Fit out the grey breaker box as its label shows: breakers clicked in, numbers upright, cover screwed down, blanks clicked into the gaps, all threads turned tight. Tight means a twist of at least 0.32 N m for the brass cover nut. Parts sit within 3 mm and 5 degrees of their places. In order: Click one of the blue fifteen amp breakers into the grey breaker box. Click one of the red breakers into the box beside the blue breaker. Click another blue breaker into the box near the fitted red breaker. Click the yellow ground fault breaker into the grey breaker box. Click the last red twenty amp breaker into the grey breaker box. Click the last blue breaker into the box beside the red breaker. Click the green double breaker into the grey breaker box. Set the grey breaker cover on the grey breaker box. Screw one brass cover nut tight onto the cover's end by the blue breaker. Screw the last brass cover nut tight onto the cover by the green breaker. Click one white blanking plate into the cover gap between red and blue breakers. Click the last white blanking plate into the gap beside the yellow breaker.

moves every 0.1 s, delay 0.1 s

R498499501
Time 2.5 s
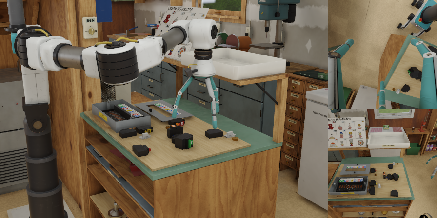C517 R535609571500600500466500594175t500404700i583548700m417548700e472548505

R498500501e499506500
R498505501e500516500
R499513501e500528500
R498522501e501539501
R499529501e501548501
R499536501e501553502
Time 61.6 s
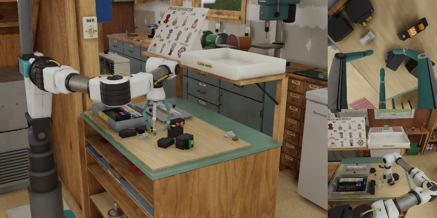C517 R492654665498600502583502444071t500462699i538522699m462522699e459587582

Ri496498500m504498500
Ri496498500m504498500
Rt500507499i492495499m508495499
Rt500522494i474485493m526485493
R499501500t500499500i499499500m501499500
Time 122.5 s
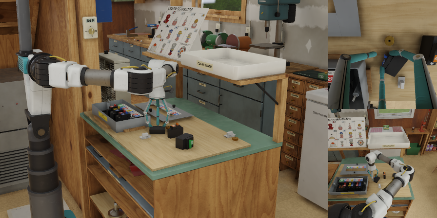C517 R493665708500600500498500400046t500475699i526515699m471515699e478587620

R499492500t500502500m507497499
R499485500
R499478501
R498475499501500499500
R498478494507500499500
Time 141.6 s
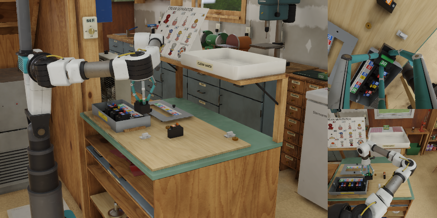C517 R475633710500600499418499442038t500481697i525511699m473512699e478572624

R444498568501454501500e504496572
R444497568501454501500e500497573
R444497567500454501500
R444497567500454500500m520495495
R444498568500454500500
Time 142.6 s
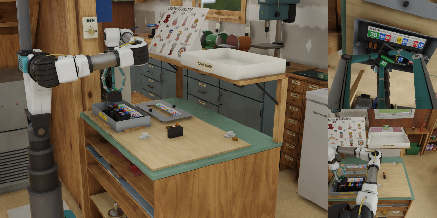C517 R433633761500600498525498403038t500481697i525511699m474512699e471570682

R479521524501482500500
R489531512
R496537503
R498538499
R499533498500500500500
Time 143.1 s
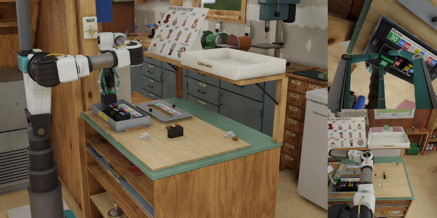C517 R424641771500600499548499413038t500481697i525511699m474512699e466575693

R499526498i479495494
R500518499t500503499
R500513499
R499512499
R499512500
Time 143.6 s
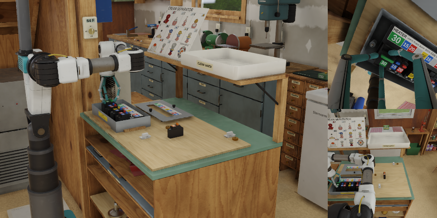C517 R425652770500600499549499413038t500481697i525511699m474512699e466581692

R498511500
R499510501
R498510501t500503500m520496495
R499512501
hold
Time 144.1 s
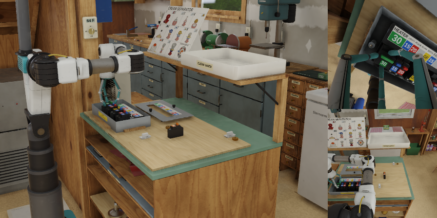C517 R425654770500600499548499413038t500481697i525511698m473512698e466582692

Rt500505498i482492496m518493496
hold
hold
R498503501t500502500i491496499m509497499
R498496501t500500501i500500501m500500501
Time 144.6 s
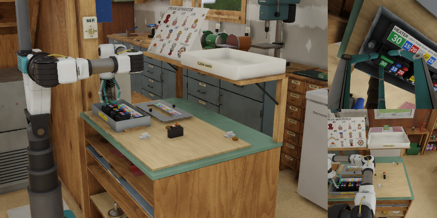C517 R425655770500600499548499413038t500481697i525511698m473512698e466582693

R498494501t500499500i501501500m499501500
Rt500499500i501501500m499501500
Rt500498500i501501500m499501500
Rt500497500i502501500m498501500
Rt500489501i505505500m495504500
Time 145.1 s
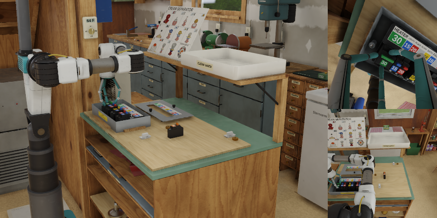C517 R424653770500600499548499413043t500479697i527513698m471513698e466581692

Rt500488502i505505501m497504501
Rt500491502i502503501m499503501
R499499500t500496501i499501501m502501501
R500497500t500498500
R505485501
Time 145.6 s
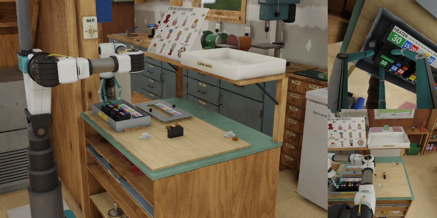C517 R425653770500600499548499413058t500465699i531518699m469517700e466581692

R509473502
R509473502
hold
R502492501
hold
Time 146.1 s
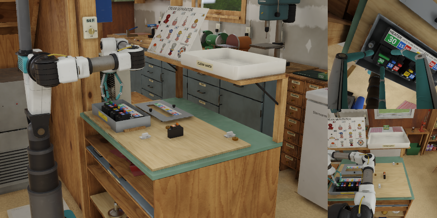C517 R427646770499600499548499413058t500465699i530518699m469517700e467578691

R499498501
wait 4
R498500501
hold
hold
R499500500t500495501i504502501m496503501
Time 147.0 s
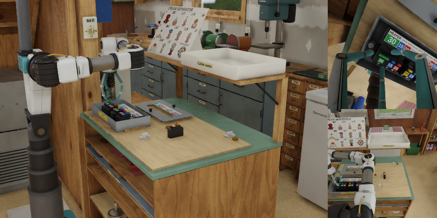C517 R428646770500600499548499413058t500465699i530518699m469517700e467577691

Rt500473502i523514501m477514501
Rt500442496i550529495m450529495
Rt500428485i564537484m437537484
Rt500444482i551529482m450529482
Rm473515487
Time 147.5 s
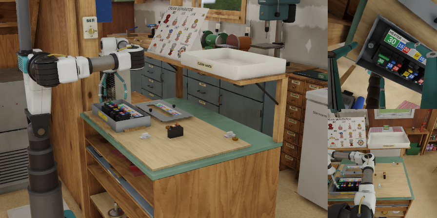C517 R428646770500600499548499413175t500392691i592553691m409553691e467577691

hold
Rm498501498
Ri500500499
R501498499502500501500t500507502i494497502m506497502
R507496497507500503500t500512506i490494507m510494507
R515494495513500506500t500510505i488493507m513493507
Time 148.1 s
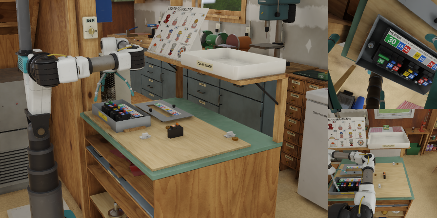C517 R428646770499600499548499413175t500378684i606561683m395561683e467577691

R522492492519500509500t500501500i500500499m501500500
R528491489523500512500t500501501i499500501m500500501
R530491488525501513500t500515506i482489508m516490507
R532491488526500514500t500501501i499499501m500500501
R532491489527500514500t500504502i494497503m506497503
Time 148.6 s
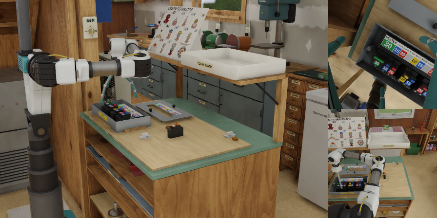C517 R435643769487597522547525415175t500391690i593554691m407554691e476584671

R532491489527500514500t500514505i483491506m517490506
R532492490527500514500t500497499i505503498m495503498
R532492490527501514500
R532493490527501514500
R532493490527501514500
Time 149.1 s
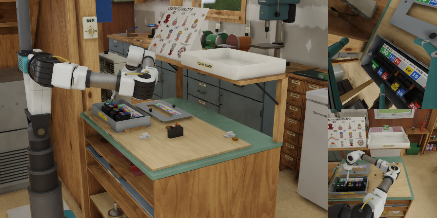C517 R446639767470579553538561431175t500391691i593554692m407554691e478601643

R532493491527501513500
R537495495525501512500
R545497503522501510500
R553500513516501508500
R558502523510500505500
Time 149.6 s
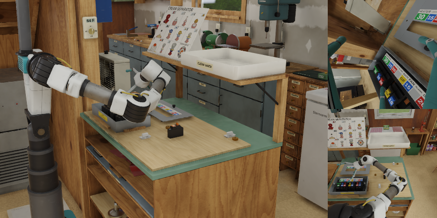C517 R461635767458549576524587457175t500388689i597556690m403556689e471621628

R559506529
R558510531
R555515530
R551521527
R544523524
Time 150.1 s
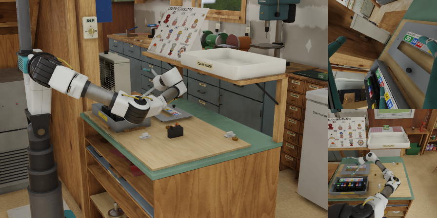C517 R484638778455542579520591463175t500388689i597556690m403556689e472622646

R535522520
R525517514
hold
hold
hold
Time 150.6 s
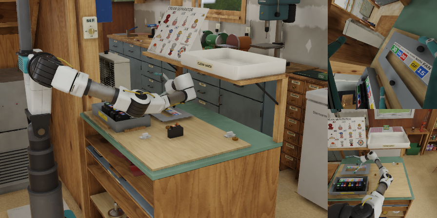C517 R496645784455542579520591463175t500388689i597556689m403556689e471621657

hold
hold
R499505499
R499511498m501499501
R499516498t500505502i493496503m508495504
R498518499t500502502i499499502m503498502
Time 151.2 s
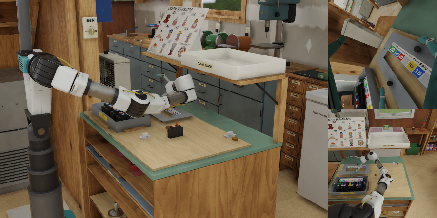C517 R496648784456543579520590463175t500390690i595555690m405555691e470622658

R498515500t500506505i495497505m505497505
R498512501t500509507i493496506m507496506
Rt500512507i489494507m510494507
R499504500500501500500t500513504i489494504m501499500
Rt500513501i500501499
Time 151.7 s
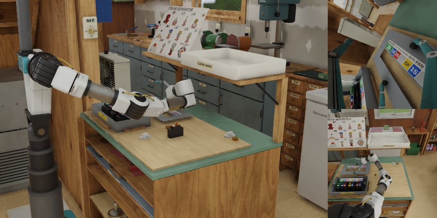C517 R496653784456543579520591463175t500402699i589550697m411550697e469624658

Rt500511500m501502499
R499500499t500501501i498501501m505499502
R499500498t500505503i488494505m514493506
R500500498t500513504i477488508m524488508
R499500498t500518503i472485508m529485508
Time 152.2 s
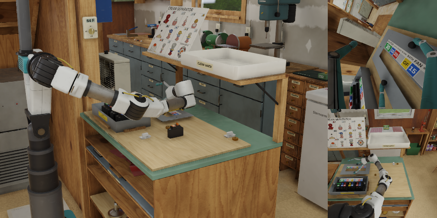C517 R496654783457543579520590462174t500420702i588547697m412547697e469624657

R499499499t500512502
R499498499
R499497499t500502500m528490507
R499497498
R500498498
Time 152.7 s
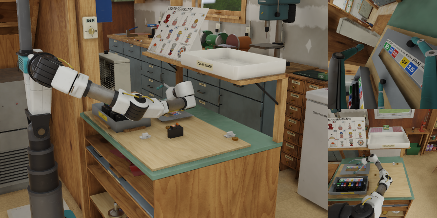C517 R497654783457542580520591463163t500433704i588544698m413544697e469625657

hold
hold
Rm528491507
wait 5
R497491499
R496484498
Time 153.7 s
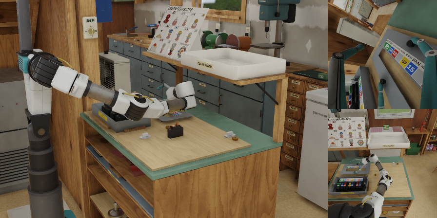C517 R497654783457542580520591463163t500433704i588544698m413544697e469625657

R491476496
R484469492
R476465488
R469463484
R462464481e504495460
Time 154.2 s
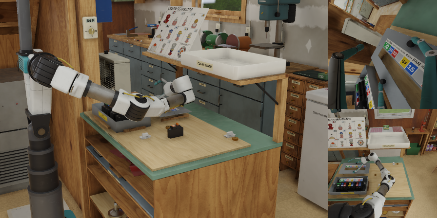C517 R492644779457542580520591463163t500433704i588544698m413544697e471623649

R455467477
R448472474
R443477471
R438484469500499500500
R436489468
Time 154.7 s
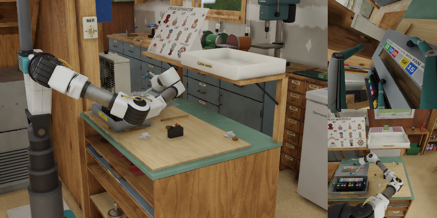C517 R476635771457543580520590462163t500433704i588544698m413544697e471622634

R435493467
R436496467
R438498468
R441499470
R449499475
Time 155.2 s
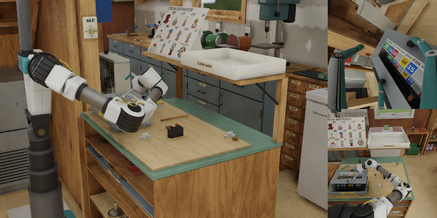C517 R453634758457542580520591463163t500433704i588544698m413544697e467623616

R459499480e491495474
R473498487
hold
hold
hold
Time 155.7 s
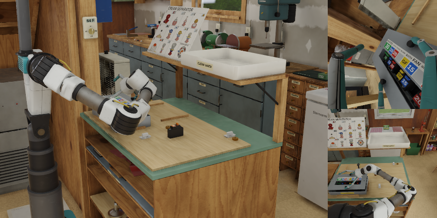C517 R440634751457542580520591463163t500433704i588544698m413544697e464622607

hold
hold
hold
hold
hold
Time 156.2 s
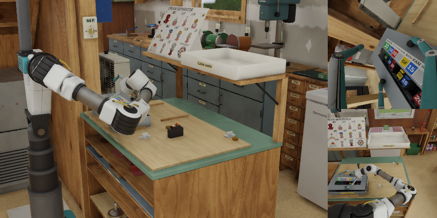C517 R440634751456542579520591463163t500433704i588544698m413544697e464622607

hold
hold
hold
hold
hold
